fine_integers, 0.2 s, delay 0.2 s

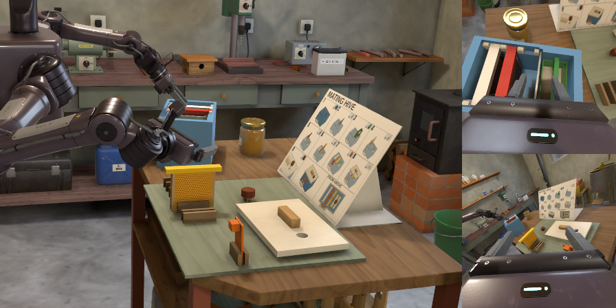R 322 -507 371, 76 63 -15, 56 -76 -34, 110. L 655 358 219, 61 -27 -75, -41 -91 0, 51. Base. Camera -218 -1780 792, 43 85 -31, 90 -43 5
32233,-50659,37139,-19576,-3279,-14855,11000,65500,35802,21933,27433,-5901,10476,5149,0,0,0

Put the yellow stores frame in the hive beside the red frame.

32230,-50678,37148,-19578,-3284,-14859,11000,61103,26635,21912,27694,-5214,10624,5149,2,-18,2
